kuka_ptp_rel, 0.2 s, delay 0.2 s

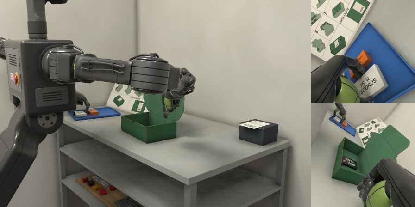R joints 87 73 -97 111 127 -40 -54, 431 -203 138, 9 26 -96, 33 90 28, 0, tips 21 44 80, 18 47 124, 6 43 74, -10 41 67, -22 39 60. L joints 57 103 -93 115 30 -21 45, 354 516 24, 11 25 -96, -99 13 -7, 49, tips 15 -14 124, 24 -78 125, 6 -78 125, -10 -40 58, -21 -41 53. Torso joints 433. Base. Camera -295 -1203 442, 55 81 -20, 83 -56 0

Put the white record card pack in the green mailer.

R: PTP_REL {A1 -0.08, A2 -0.02, A3 -0.03, A4 -0.02, A5 0.00, A6 0.07, A7 -0.07}
L: PTP_REL {A1 0.05, A2 3.06, A3 5.15, A4 2.46, A5 11.37, A6 -2.44, A7 -9.70}
L: GRIP(32.8)
L: SET_thumb({thumb_x -0.9, thumb_y 3.2, thumb_z 0.9})
L: SET_index({index_x -0.4, index_y -1.6, index_z 0.2})
L: SET_middle({middle_x 0.2, middle_y -1.1, middle_z 0.3})
L: SET_little({little_x -0.3, little_y -1.0, little_z -0.9})
